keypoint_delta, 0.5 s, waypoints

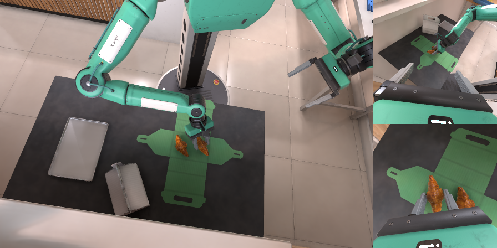R 152 913 273, 22 87 -45, -89 0 -45, 45. L 434 598 377, -72 64 -25, -35 -3 93, 110. Base. Camera 961, 9 93 37, 100 -9 0

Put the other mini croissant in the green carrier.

R500511500496500499504500503 L500500500 B500500500
